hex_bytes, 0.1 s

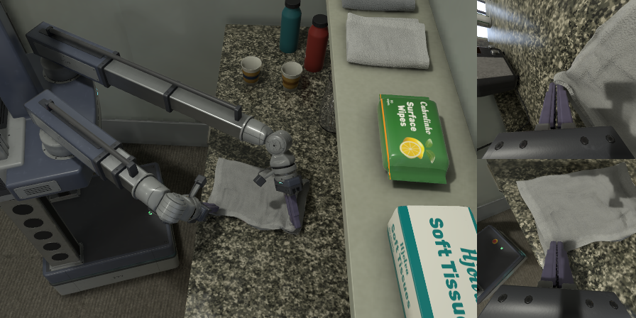R -90 1154 684, 38 80 47, 78 0 -62, 1. L 148 1135 619, 21 72 -67, -44 68 59, 2. Camera 1174, -1 80 60, 100 1 0

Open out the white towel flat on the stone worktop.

800800800800800800ECC7F97ED8217F07E7740F6D
